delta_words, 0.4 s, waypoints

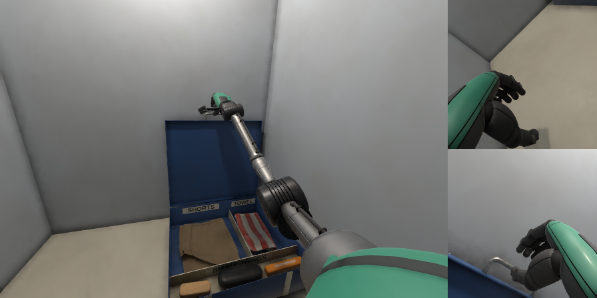R -44 44 801, -25 48 84, -13 -87 47, 24, tips 15 27 124, 21 66 125, 4 66 125, -13 67 122, -28 69 109. L -481 523 100, -2 99 13, 13 13 -98, 62, tips 15 -8 124, 21 -85 126, 4 -86 125, -13 -86 122, -28 -88 109. Base. Head -42 14. Camera 658, 1 28 96, 100 -4 0

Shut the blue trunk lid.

R right 9 down 5 away 13 tipaway 0 open 1t500500500i500500500m500500500r500500500l500500500 L right 0 open 1t500501500i500500500m500500500r500501500l500500500 B500500500
